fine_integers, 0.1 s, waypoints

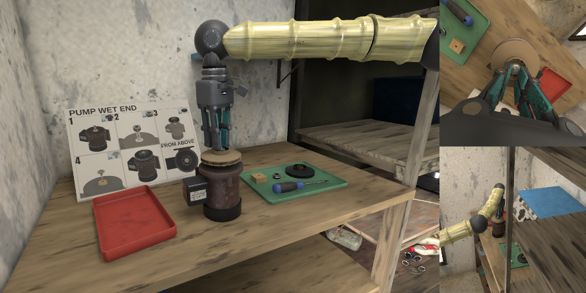R 876 -4 202, 0 0 -100, -20 98 0, 17. Camera 392 317 365, 79 -54 -30, -57 -82 -3
87562,-425,20171,3192,-31250,-27,1735

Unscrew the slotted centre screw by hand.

87510,-929,20270,-2900,-31277,-28,1739
